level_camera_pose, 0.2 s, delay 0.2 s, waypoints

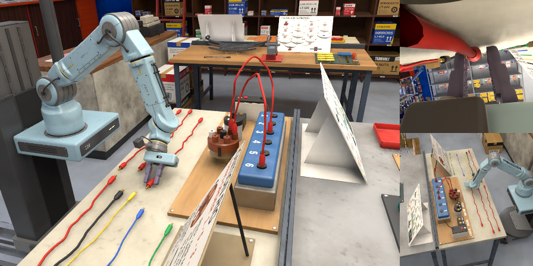R -177 559 853, -23 67 -71, 95 -1 -31, 23. Base. Camera 575, -1 43 90, 100 3 0
R456640463477567429595499469023 B500500500

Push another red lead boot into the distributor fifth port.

R456640463477567429595499469000
